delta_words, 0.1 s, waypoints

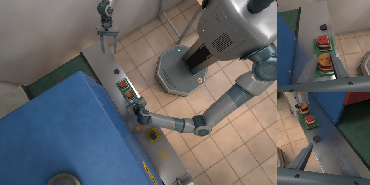R -190 1008 382, -3 73 -69, -100 0 4, 68. L -60 1063 92, -38 72 58, 84 0 54, 40. Base. Camera 1143, 1 100 10, 100 -1 0

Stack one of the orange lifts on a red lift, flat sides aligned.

R right 0 L right 1 down 10 ccw 1 close 10 B500499500
